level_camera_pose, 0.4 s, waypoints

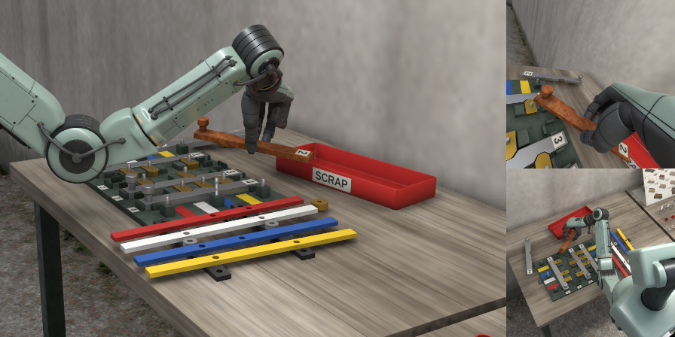R 11 426 1549, -10 97 20, 35 -16 93, 23, tips 20 34 148, 30 77 150, 7 77 149, -14 51 67. Base. Camera 501, 0 30 95, 100 -1 0
R503607637490597520535484593023t500500500i500500500m500500500r500500500 B500500500

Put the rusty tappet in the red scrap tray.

R526606639494599515557491581008t505541483i498479492m500482492
